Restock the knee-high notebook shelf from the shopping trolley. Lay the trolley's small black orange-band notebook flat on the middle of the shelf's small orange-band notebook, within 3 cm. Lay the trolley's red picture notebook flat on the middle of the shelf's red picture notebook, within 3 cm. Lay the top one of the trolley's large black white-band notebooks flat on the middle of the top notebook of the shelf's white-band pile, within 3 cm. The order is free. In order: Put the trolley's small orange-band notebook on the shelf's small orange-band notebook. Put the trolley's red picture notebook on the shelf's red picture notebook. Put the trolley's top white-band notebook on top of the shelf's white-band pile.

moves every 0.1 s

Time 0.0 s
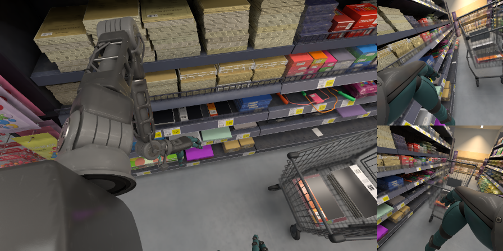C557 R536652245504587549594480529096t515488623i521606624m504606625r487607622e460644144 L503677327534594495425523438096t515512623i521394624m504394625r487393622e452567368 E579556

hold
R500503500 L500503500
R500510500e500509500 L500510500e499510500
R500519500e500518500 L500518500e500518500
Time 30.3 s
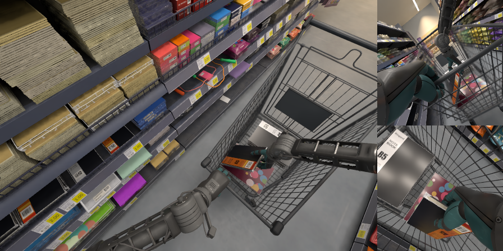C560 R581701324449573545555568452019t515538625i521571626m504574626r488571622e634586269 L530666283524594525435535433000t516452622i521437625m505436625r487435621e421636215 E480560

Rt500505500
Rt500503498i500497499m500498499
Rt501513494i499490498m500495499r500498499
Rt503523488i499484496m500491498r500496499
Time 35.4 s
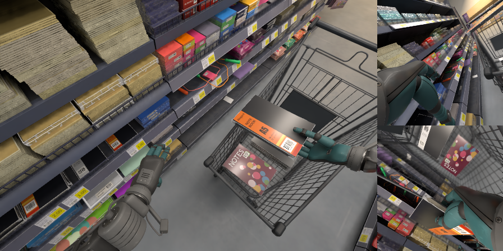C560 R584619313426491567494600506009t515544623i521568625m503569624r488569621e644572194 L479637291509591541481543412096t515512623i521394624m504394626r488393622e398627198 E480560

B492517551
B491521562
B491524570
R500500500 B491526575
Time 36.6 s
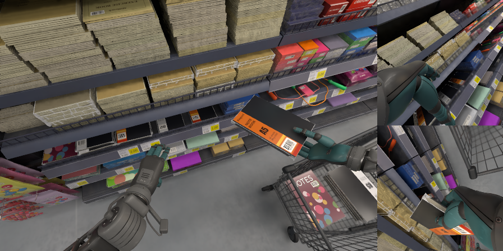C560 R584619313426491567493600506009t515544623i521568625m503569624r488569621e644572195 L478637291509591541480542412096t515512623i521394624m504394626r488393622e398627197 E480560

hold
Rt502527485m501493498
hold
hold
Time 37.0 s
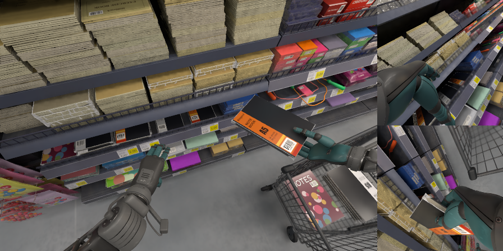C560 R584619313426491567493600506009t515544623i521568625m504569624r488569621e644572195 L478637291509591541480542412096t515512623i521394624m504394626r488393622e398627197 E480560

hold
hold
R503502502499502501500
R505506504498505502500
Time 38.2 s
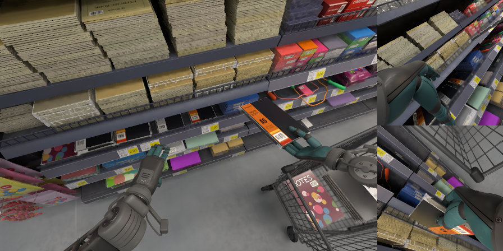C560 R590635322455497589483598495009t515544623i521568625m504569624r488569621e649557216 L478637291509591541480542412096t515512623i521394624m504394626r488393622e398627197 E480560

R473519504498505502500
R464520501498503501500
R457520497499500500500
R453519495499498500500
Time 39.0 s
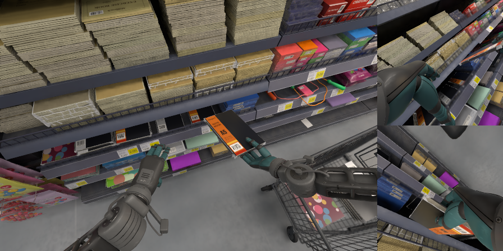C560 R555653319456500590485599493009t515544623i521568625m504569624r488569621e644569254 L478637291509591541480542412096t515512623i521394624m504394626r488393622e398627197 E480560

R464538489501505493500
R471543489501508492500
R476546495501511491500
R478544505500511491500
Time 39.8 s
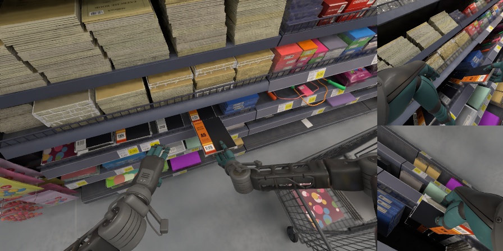C560 R536681333473506596502600495009t515544623i521568625m504569624r488569621e621606275 L478637291509591541480542412096t515512623i521394624m504394626r488393622e398627197 E480560

R487507552499500500500
R486507551
R486506552499500500500
R486507552
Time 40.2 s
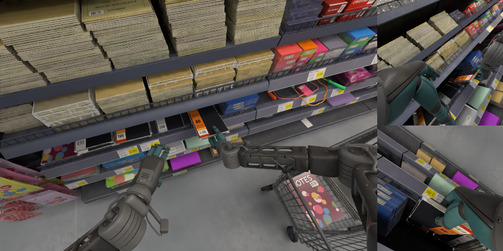C560 R530684354473507596502600493009t515544623i521568625m504569624r488569621e611608281 L478637291509591541480542412096t515512623i521394624m504394626r488393622e398627197 E480560

R487507552
R487507551499500501500
R486507551
R487507551498500500500
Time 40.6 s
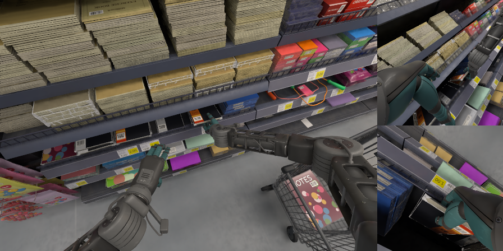C560 R525687376473509596502600492009t515544623i521568625m504569624r488569621e598611288 L478637291509591541481542412096t515512623i521394624m504394626r488393622e398627197 E480560

R490507545497500499500
R493506538496500499500
R497505528496500499500
R498503520497500499500
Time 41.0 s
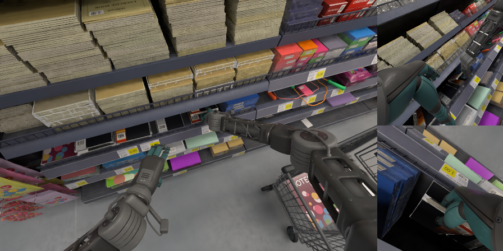C560 R522690390474514595504599486009t515544623i521568625m504569624r488569621e584610293 L478637291509591541480542412096t515512623i521394624m504394626r488393622e398627197 E480560

R500501510
hold
R501500500
hold
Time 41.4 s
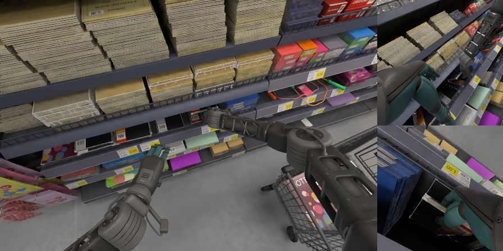C560 R522690392474515595504599485009t515544623i521568625m504569624r488569621e581609294 L478637291509591541480542412096t515512623i521394624m504394626r488393622e398627197 E480560

Rt497500499i500503500m500509500r500509500
Rt495482501i500515501m500511501r501514502
Rt496483501i499515501m501514502r502515502
Rt497480501i498515500m501514501r501515501
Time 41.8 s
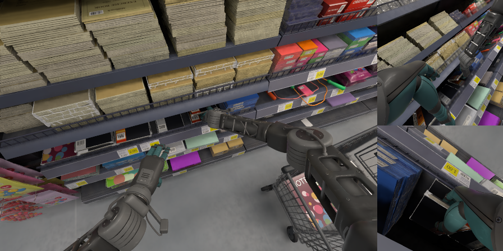C560 R522690392474515595504599485038t511530624i521583626m504583626r489583623e581609294 L478637291509591541480542412096t515512623i521394624m504394626r488393622e398627197 E480560

Rt499494501i497515499m501514501r500513499
Rt500501501i498515498m500512499r499511498
Rt500505501i499515497m499511498r499507498
Rt500505500i502510498m498507497r498506498
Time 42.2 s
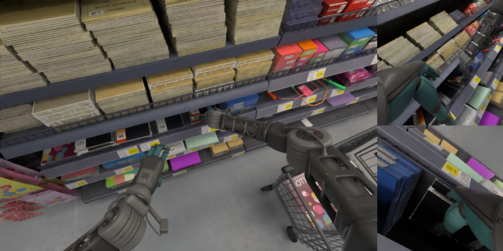C560 R522690392474515595504599486056t511529625i518602623m504599625r488597621e581609294 L478637291509591541480542412096t515512623i521394624m504394626r488393622e398627197 E480560

Ri504503500m498505497
Ri506493502m499499498r498501500
Ri505487503m500495499r500498501
Rm501491501r501496501
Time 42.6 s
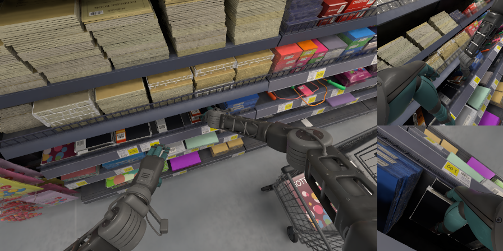C560 R522690392474515595504599486050t510531624i525596625m503597623r487599621e581609294 L478637291509591541480542412096t515512623i521394624m504394626r488393622e398627197 E480560

Rm502491502
Rm502493503
Rm502496503
Rm500501502
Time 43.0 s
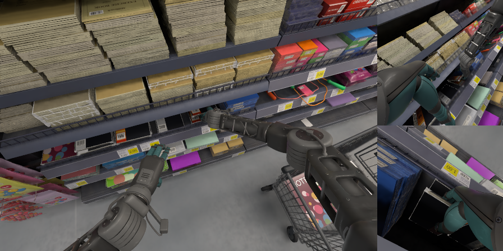C560 R522690392474515595504599486046t510531624i525593626m506592626r488596621e581609294 L478637291509591541480542412096t515512623i521394624m504394626r488393622e398627197 E480560

Rm499505500
Rm497508498
R500499500499499499500m496506496
R501497499497498499500m499502498
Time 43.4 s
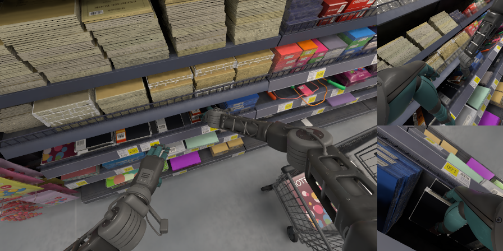C560 R522690392473516595505599485050t510531624i525594626m502599624r488596621e581609294 L478637291509591541480542412096t515512623i521394624m504394626r488393622e398627197 E480560

R502494495493496498500m501498499
R504490490487493496500m503496500
R504492487485493495500m503495500
R504496487486496496500m501498501
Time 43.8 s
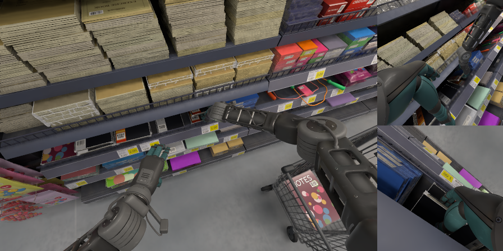C560 R523688387467533588512594469048t510531624i525594626m505594624r488596621e585602297 L479637291509591541480542412096t515512623i521394624m504394626r488393622e398627197 E480560

R503501485490498497500m499501501e505489504
R503500483m498503501
R505500480
R507501478m500501500
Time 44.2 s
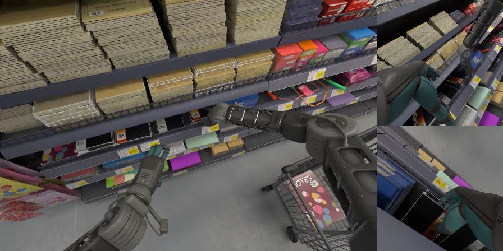C560 R525689380467539586514592463048t510531624i525592626m504597625r488596621e589598298 L478637291509591541480542412096t515512623i521394624m504394626r488393622e398627197 E480560

R508500476m500499500
R509498474t500501499
R512497466
R516496456t500501500
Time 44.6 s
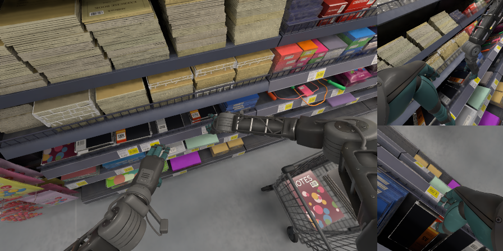C560 R529688367467539586514592463047t511532624i525592626m504596625r488596621e599597294 L478637291509591541480542412096t515512623i521394624m504394626r488393622e398627196 E480560

R518493449
R516488448502498502500
R510479453504495505500
R502469461506492508500
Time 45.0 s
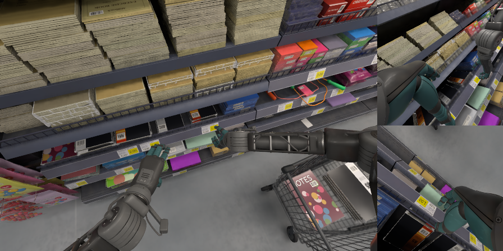C560 R535681347462534586511594467046t511532624i525592626m504596625r488596621e615594286 L478637291509591541480542412096t515512623i521394624m504394626r488393622e398627197 E480560

R495462471507489510500
R489459480508488512500
R486457486509487513500
R484457488509487512500
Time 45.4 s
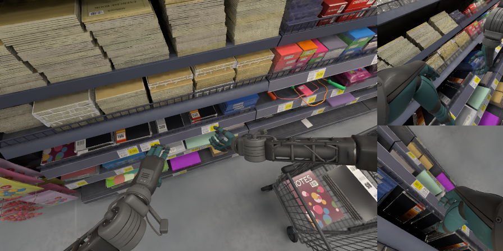C560 R529663338443517580499598479046t511532624i525592626m504596625r488596621e627588278 L478637291509591541480542412096t515512623i521394624m504394626r488393622e398627197 E480560

R484457488509487512500
R484457489509487513500
R485458489509487513500
R485457489509488512500
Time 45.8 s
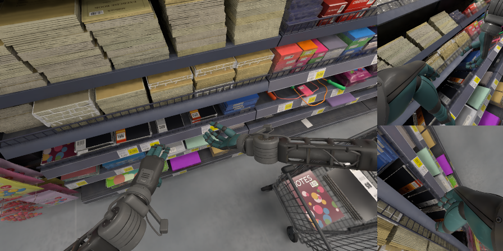C560 R522644333428496569485598490046t511532624i525592626m504596625r488596621e633583272 L478637291509591541480542412096t515512623i521394624m504394626r488393622e398627197 E480560

R485457489509487512500
R486457490509487512500
R491457493508486512500
R497456495508485510500
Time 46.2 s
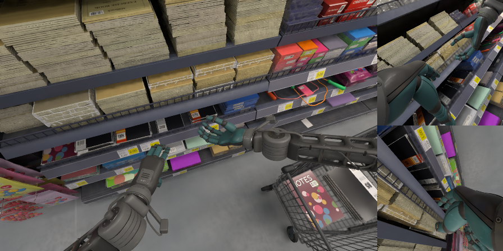C560 R517626328419476553470595497046t511532624i525592626m504596625r488596621e637579268 L478637291509591541480542412096t515512623i521394624m504394626r488393622e398627197 E480560

R505466499506487506500
R512479504503491502500
R517490507501494499500
R518493508500495497500
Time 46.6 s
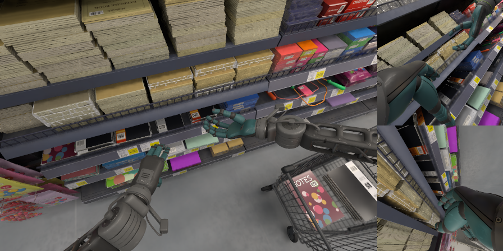C560 R522618329413472541468595497046t511532624i525592626m504596625r488596621e640573263 L478637291509591541480542412096t515512623i521394624m504394626r488393622e398627197 E480560

R518495507499495497500
R525499510498495495500
R537507516496496491500
R546514521495498487500
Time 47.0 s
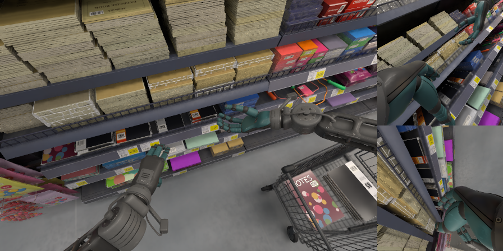C560 R534619334409483537478597491046t511532624i525592626m504596625r488596621e643570259 L478637291509591541480542412096t515512623i521394624m504394626r488393622e398627197 E480560

R547519522494500486500
R546521521494501485500
R545522521494501485500
R545521520494501485500
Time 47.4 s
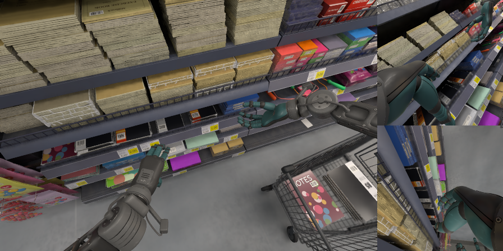C560 R554629343408506538499598482046t511532624i525592626m504596625r488596621e644569257 L478637291509591541480542412096t515512623i521394624m504394626r488393622e398627197 E480560

R544521519493501484500
R542519515493502483500
R537515508493503483500
R530508498493504482500
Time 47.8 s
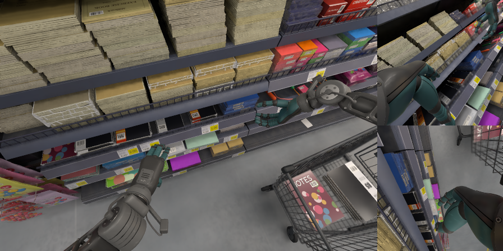C560 R571637348413531539521594472046t511532624i525592626m504596625r488596621e643569258 L478637291509591541480542412096t515512623i521394624m504394626r488393622e398627196 E480560

R523503490493505482500
R516497482494505482500
R510492475494506483500
R504488469494507483500
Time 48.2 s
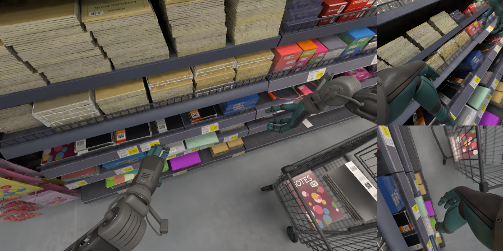C560 R578636340428555542541583462046t511532624i525592626m504596625r488596621e645567254 L478637291509591541480542412096t515512623i521394624m504394626r488393622e398627197 E480560

R501485465494507483500
R499485466494507484500
R498487470495506486500e502501496
R498490476496505488500
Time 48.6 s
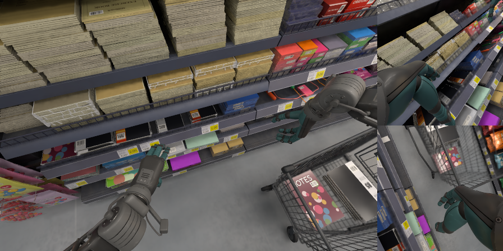C560 R579631327446572544554569452046t511532624i525592626m504596625r488596621e646565250 L478637291509591541480542412096t515512623i521394624m504394626r488393622e398627197 E480560

R498492482497503491500
R499495488498502495500
hold
R500499499499500500500
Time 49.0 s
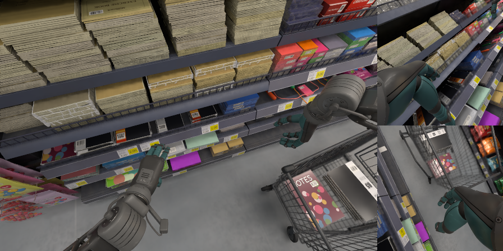C560 R579629322452576544557565449046t511532624i525592626m504596625r488596621e646565249 L478637291509591541480542412096t515512623i521394624m504394626r488393622e398627197 E480560

hold
hold
B500499496
B500495486
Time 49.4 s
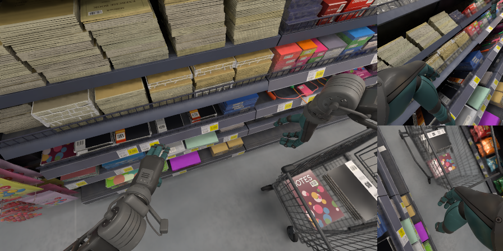C560 R579629322452577543557564449046t511532624i525592626m504596625r488596621e646565250 L478637291509591541480542412096t515512623i521394624m504394626r488393622e398627196 E480560

B500490472
B500485457
B500480444
B500476434
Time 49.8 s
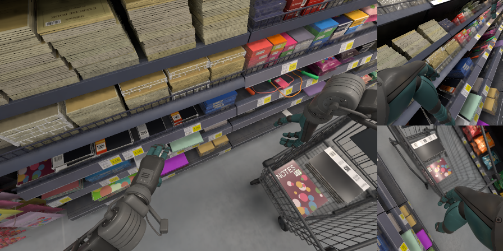C560 R579629323452577543557564449046t511532624i525592626m504596625r488596621e644565252 L478637291509591541480542412096t515512623i521394624m504394626r488393622e397627193 E480560

B502474428
B504473424
B505473423
B506474426
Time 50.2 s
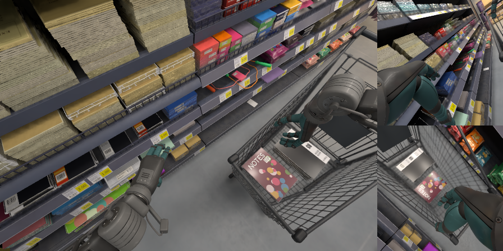C560 R579629323452576543557564449046t511532624i525592626m504596625r488596621e643565252 L478637291509591542480542412096t515512623i521394624m504394626r488393622e397627193 E480560

B507477433
B507481442
R498501499 B506485454
B505490468
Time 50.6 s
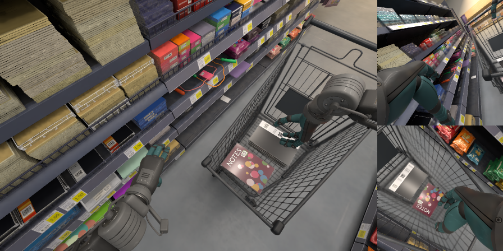C560 R579629322452576543557564449046t511532624i525592626m504596625r488596621e645565251 L479637291509591541481542412096t515512623i521394624m504394626r488393622e397627195 E480560

B503495483
hold
hold
hold
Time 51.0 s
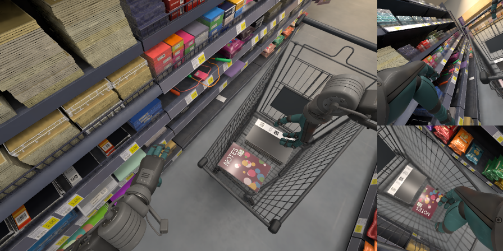C560 R579629322452577543557564449046t511532624i525592626m504596625r488596621e646565250 L478637291509591541480542412096t515512623i521394624m504394626r488393622e398627197 E480560

hold
hold
hold
hold
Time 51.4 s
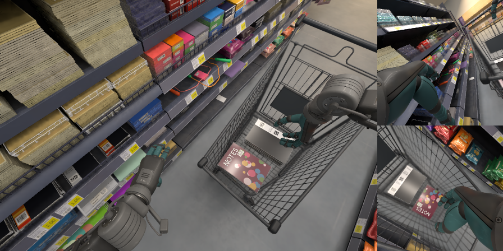C560 R579629322452577543557564449046t511532624i525592626m504596625r488596621e646565250 L478637291509591541480542412096t515512623i521394624m504394626r488393622e398627197 E480560

R503511498499500499500t504475500i496495499m500491500r500491501 L511502498499504500500t500496501i500505501m500505499r500505500
R506524497498500497500t504470500i496499499m500495500r500496501 L523504497499508501500
R510537495496499496500 L537506496499512501500t500494501i500507501m500504500
R512545495496499495500 L545508494498515501500t500493500i500506500m500506500r500504500
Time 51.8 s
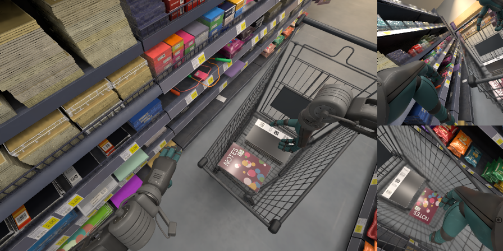C560 R582640321455580539560560447070t514505624i521591625m504590625r488591622e646566251 L489639289513591539469541414092t515507624i521401625m504398625r488398622e401629200 E480560

R513550493495499494500t501496500 L549509493497516501500t500494500i500505500m500506500r500504500
R513551493495500494500 L549509494497517501500t500495500i500504500r500504500e518504526
R512551493495500494500 L549508494498517501500t500494500i500505500m500505500r500504500e518502528
R512550493495499494500 L548509494498517501500t500494500i500505500m500506500r500504500e520501527
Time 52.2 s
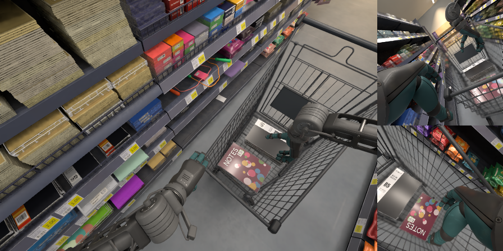C560 R587662318462586533565551443073t515503625i521591625m504591625r488592622e644569256 L510642286519593531448537423078t515499624i521408625m504406625r488403622e409631211 E480560

R511550493495499494500 L547514494498516501500t500494500i500505500r500504500e521502524
R511551493496500494500 L544520495498514500500t500494500i500505500m500505500r500504500e521502520
R510551493496500494500 L532532498498510500500t500494500i500505500m500505500r500504500
R510551493495499494500 L518540501499505500500t500495500i500505500m500505500r500505500
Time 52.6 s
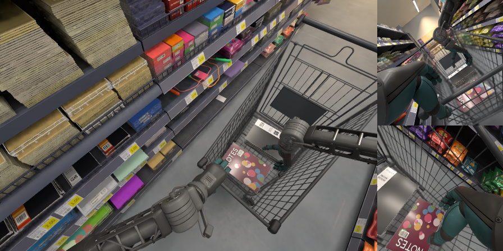C560 R592683315469591527569541441073t515503625i521591625m504591625r488592622e639576264 L526653285523594525435534432064t515492624i521414625m504412625r488408622e417632219 E480560

R509551493495499494500 L507540501500502500500t500495500i500505500m500505500r500505500
R508552493495499494500 L503532501t500495500i500505500m500505500r500505500
R508551493495499494500e480525520 L501518501t500495500i500505500m500505500r500505500
R507550494495500494500 Li500505500m500505500r500505500
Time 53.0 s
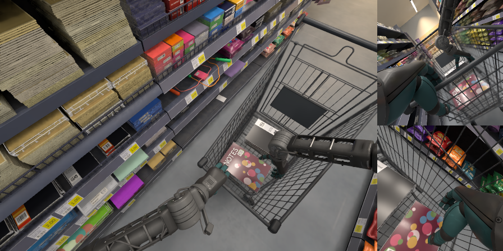C560 R596705312476595519573531439073t515503625i521591625m504591625r488592622e632587272 L528664285524594525435534433052t515487624i521420625m504418625r488415622e420635216 E480560

R506544495496500495500 Lt500496500i500505500m500505500r500505500
R505539495497500496500 Li500505500m499505500r499505500
R505529496498499496500 Lt500496500i500505500m499505500r499505500
R504521497498500497500 Lt500497500i500505500m500505500r500505500
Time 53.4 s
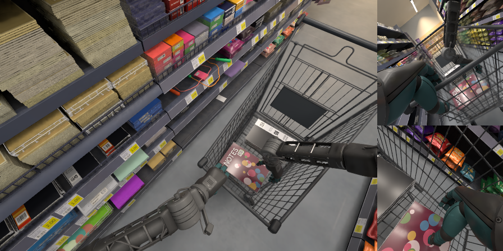C560 R598719310482597515575523438073t515503625i521591625m504591625r488592622e624596277 L528664285524594525435534433043t515483624i521426625m504424625r487421622e420635216 E480560

R502510499 Lt500496500i500505500m500504500r500505500
Li500505500m500504500r500505500
Lt500496500i500505500m500504500r500505500
Lt500496500i500505500m500504500r500505500
